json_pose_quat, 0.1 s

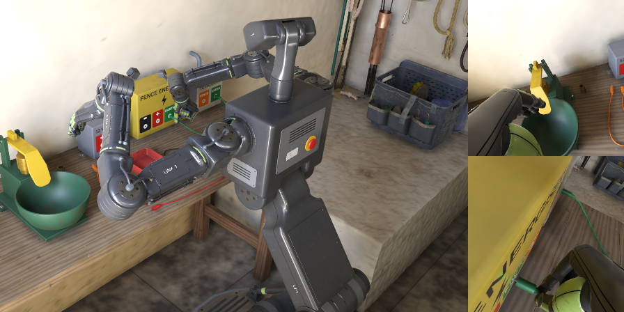R 609 -178 49, 25 17 -95, 0 -98 -17, 0, tips 14 40 125, 16 52 126, 6 44 66, -10 41 58, -22 41 53. L 352 371 323, 5 -17 -98, -94 -34 1, 96, tips 15 12 123, 21 -106 124, 4 -106 125, -13 -107 122, -28 -104 102. Base. Camera -812 1178 1181, 54 -64 -55, -73 -67 8
{"right": {"position": [0.609, -0.178, 0.049], "rotation": [0.087, -0.988, 0.009, -0.127], "gripper": 0.000, "thumb": [0.014, 0.040, 0.125], "index": [0.016, 0.052, 0.126], "middle": [0.006, 0.044, 0.066], "ring": [-0.010, 0.041, 0.058], "little": [-0.022, 0.041, 0.053]}, "left": {"position": [0.352, 0.371, 0.323], "rotation": [0.055, 0.817, -0.570, 0.068], "gripper": 0.096, "thumb": [0.015, 0.012, 0.123], "index": [0.021, -0.106, 0.124], "middle": [0.004, -0.106, 0.125], "ring": [-0.013, -0.107, 0.122], "little": [-0.028, -0.104, 0.102]}, "base": [0.000, 0.000, 0.000]}

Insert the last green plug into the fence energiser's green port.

{"right": {"position": [0.612, -0.177, 0.050], "rotation": [0.087, -0.988, 0.008, -0.127], "thumb": [0.020, 0.075, 0.106], "index": [0.024, 0.017, 0.105], "middle": [0.006, 0.044, 0.064], "ring": [-0.010, 0.041, 0.057], "little": [-0.021, 0.041, 0.052]}}
